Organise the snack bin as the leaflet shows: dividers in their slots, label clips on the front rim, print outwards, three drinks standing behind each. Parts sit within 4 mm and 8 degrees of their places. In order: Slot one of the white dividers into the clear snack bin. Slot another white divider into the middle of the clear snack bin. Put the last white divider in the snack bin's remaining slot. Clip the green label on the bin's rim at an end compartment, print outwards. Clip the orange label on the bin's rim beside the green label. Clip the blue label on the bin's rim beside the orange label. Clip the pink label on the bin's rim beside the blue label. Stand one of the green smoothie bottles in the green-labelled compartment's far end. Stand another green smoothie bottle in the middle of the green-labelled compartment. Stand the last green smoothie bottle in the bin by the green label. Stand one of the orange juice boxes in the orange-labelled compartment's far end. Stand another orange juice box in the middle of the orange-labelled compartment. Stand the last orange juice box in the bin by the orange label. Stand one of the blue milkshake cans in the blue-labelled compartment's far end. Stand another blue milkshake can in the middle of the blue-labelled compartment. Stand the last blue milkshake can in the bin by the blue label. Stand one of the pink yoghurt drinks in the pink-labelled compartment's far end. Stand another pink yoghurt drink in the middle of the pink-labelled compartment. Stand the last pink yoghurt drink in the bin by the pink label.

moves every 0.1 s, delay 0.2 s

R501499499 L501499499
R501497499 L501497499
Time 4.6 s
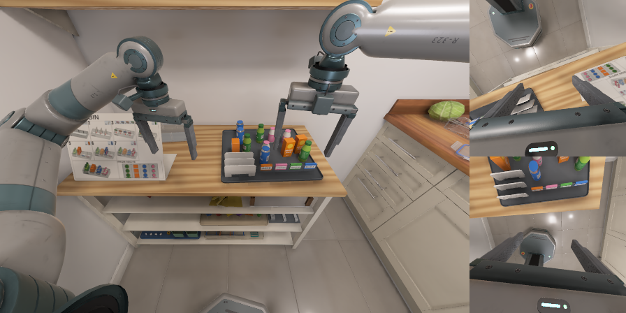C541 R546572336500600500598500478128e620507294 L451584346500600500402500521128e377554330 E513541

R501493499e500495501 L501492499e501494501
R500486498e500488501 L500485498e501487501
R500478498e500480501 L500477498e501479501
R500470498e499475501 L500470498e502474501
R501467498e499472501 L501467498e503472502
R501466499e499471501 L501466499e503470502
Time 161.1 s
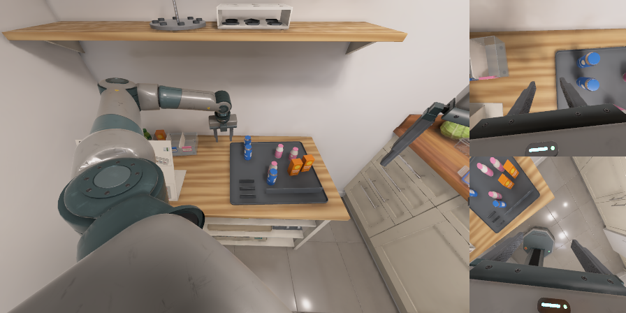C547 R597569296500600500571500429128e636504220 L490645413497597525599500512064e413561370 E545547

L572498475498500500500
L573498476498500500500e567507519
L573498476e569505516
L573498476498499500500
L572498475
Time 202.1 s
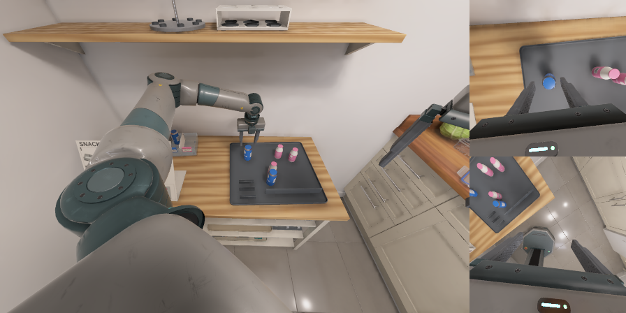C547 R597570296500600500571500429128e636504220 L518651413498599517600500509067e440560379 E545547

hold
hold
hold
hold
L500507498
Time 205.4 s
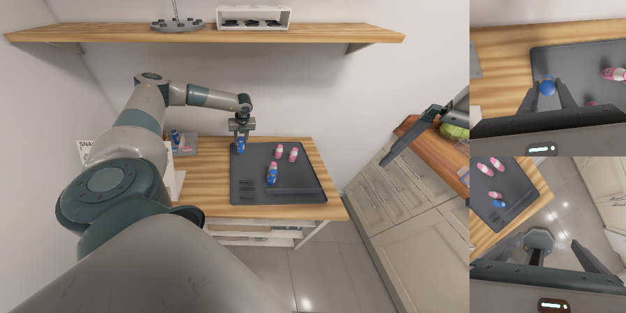C547 R597570296500600500571500429128e636504220 L505650415499598518600499508042e430560377 E545547

L427488513
L427488513
L426488513
L426489514
L426489514
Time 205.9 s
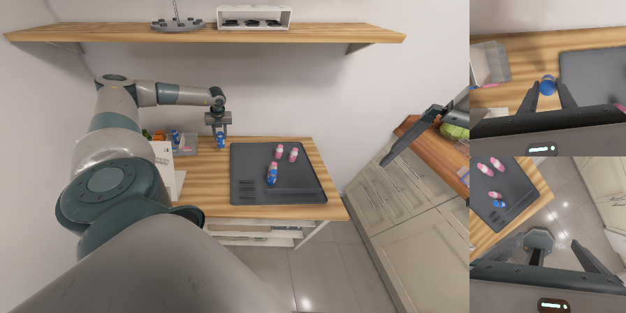C547 R597570296500600500571500429128e636505220 L473646422499598517600499508042e404557366 E545547

L426489514
L426488514
L426488514
L427488514
L426488514
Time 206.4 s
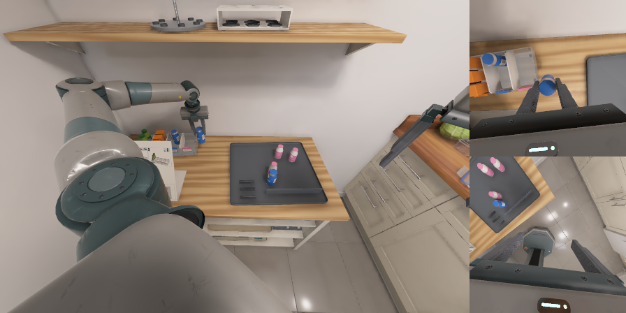C547 R597570296500600500571500429128e637505220 L444642428499598517600499508042e389555354 E545547

L427488514
L428488513
Re500501504 L432489512e488501487
L444491510
L457492507
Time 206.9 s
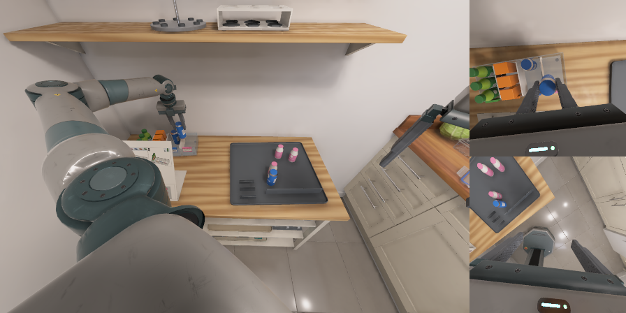C547 R597570296500600500571500429128e637505220 L418639433499598517600499508042e382554347 E545547

L474495504
hold
hold
hold
hold
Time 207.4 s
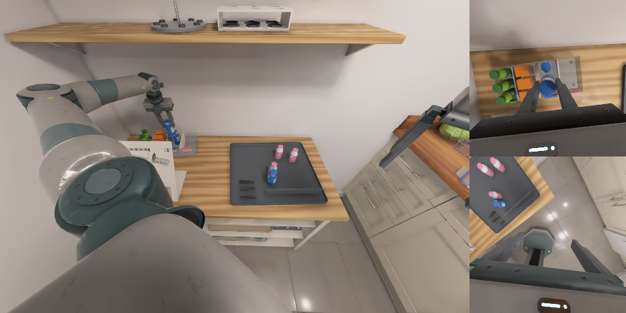C547 R597570296500600500571500429128e637505220 L405637436499598518600500508042e380555344 E545547

L500508498
L500519498499500500500
L500531498
L500538499
L500543498
L501543498
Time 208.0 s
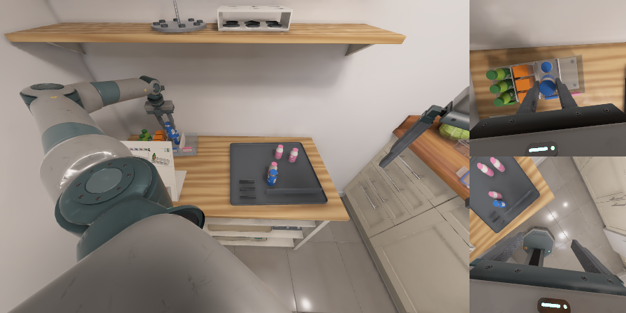C547 R597570296500600500571500429128e637505220 L404644436499599517600500508042e381555346 E545547

L500539498
L500532498
L499524498
L499518498
L500510498
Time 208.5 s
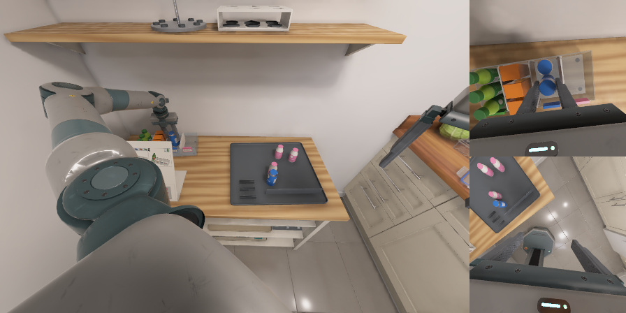C547 R597570296500600500571500429128e637505220 L404659436499599517600500508042e385556350 E545547

hold
hold
hold
hold
L500498499500500500514
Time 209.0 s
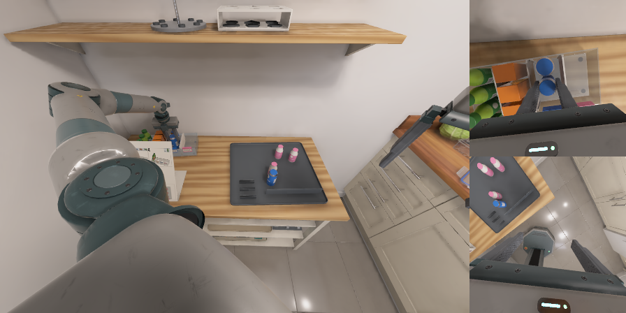C547 R597570296500600500571500429128e637505220 L404664436499599517600500508042e387557352 E545547

L500498499500500500510
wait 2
L501493498
L501482498
L502466498
L503449497
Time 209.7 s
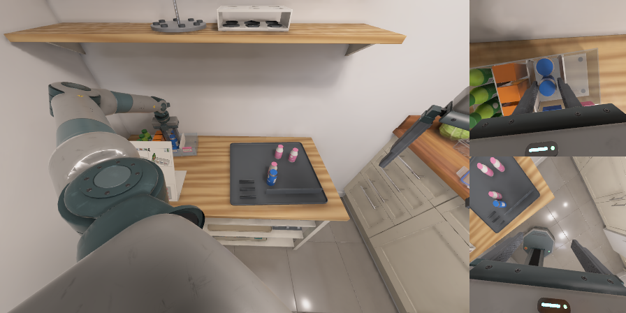C547 R597570296500600500571500429128e637505220 L404664436499599517600500508052e387557352 E545547

L515448491
L533459482e491498489
L552476474e496500495
L563489469e501502500
L568495467e506501506
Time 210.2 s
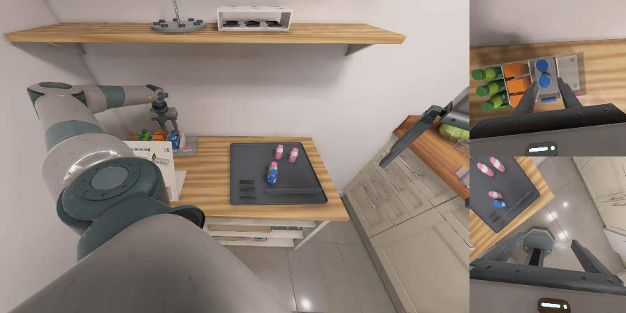C547 R597570296500600500571500429128e637505220 L410647433499599517600500508052e381555346 E545547

L569498466e509501510
L569498465500500499515e513502513
L568498465
L568498465
L569498465
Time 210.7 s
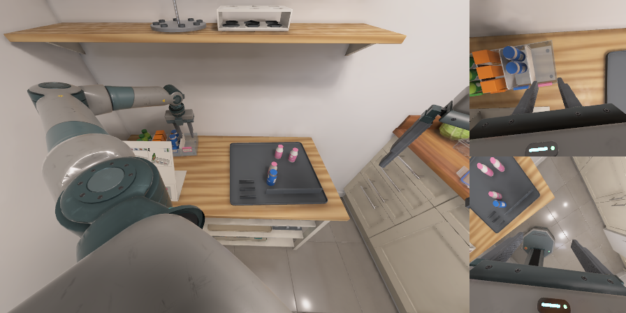C547 R597570296500600500571500429128e637505220 L437646421499599517600500508067e383555349 E545547

L569499465
L569499465
L569498465
L569498466500500500500e543502533
L569498465
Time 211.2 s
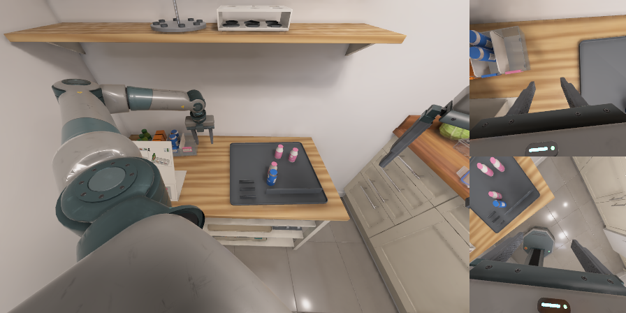C547 R597570296500600500571500429128e637505220 L461646409499599517600500508067e391556356 E545547

L568498466
L568498465
L569498465
L569498465e563505528
L569498465e568504526
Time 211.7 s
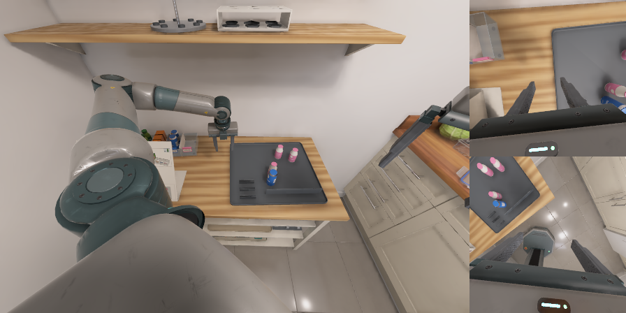C547 R597570296500600500571500429128e637505220 L489646396499598517600500508067e409557368 E545547

L569499465e572504523
L568499465e573505519
L569498466e575506515
L569498465e577506511
L567501466e577506507
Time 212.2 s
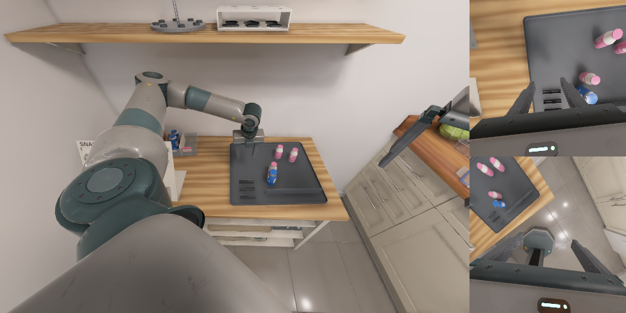C547 R597570296500600500571500429128e636505220 L516646383498599517600500508067e435559378 E545547

L564504467
L553509473
L536516480
L519518488
hold
